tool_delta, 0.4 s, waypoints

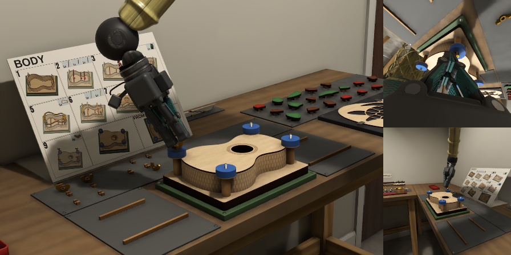R -49 429 1184, 47 88 -9, 19 0 98, 0. Base. Camera 1437, -1 33 94, 100 4 0

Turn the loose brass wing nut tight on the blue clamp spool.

R499506490500511500534
